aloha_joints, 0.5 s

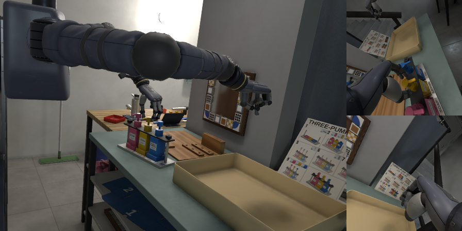R joints 90 62 -93 96 40 -41 59, 689 -331 297, 43 1 -90, 90 -1 43, 0, tips 21 44 80, 18 47 124, 6 44 75, -10 40 66, -22 39 60. L joints 106 38 -123 119 63 -32 40, 461 52 174, 3 1 -100, -55 84 -1, 37, tips 15 -20 124, 23 -72 125, 6 -74 125, -10 -41 60, -21 -40 56. Torso joints 793. Base. Camera 38 -1027 456, 43 87 -22, 90 -42 12
[1.844, 0.662, -2.147, 2.085, 1.092, -0.550, 0.696, 0.39, 0.015, -0.020, 0.124, 0.023, -0.072, 0.125, 0.006, -0.074, 0.125, -0.010, -0.041, 0.060, -0.021, -0.040, 0.056, 1.575, 1.077, -1.622, 1.679, 0.706, -0.717, 1.037, 0.00, 0.021, 0.044, 0.080, 0.018, 0.047, 0.124, 0.006, 0.044, 0.075, -0.010, 0.040, 0.066, -0.022, 0.039, 0.060, 0.793, 0.000, 0.000, 0.000]

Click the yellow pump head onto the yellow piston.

[1.922, 0.673, -2.143, 2.111, 1.196, -0.564, 0.651, 0.40, 0.016, -0.020, 0.124, 0.023, -0.073, 0.125, 0.006, -0.074, 0.125, -0.010, -0.041, 0.066, -0.021, -0.039, 0.059, 1.575, 1.079, -1.621, 1.681, 0.706, -0.718, 1.038, 0.00, 0.021, 0.044, 0.080, 0.018, 0.048, 0.125, 0.006, 0.044, 0.075, -0.010, 0.040, 0.066, -0.023, 0.038, 0.060, 0.793, 0.000, 0.000, 0.000]
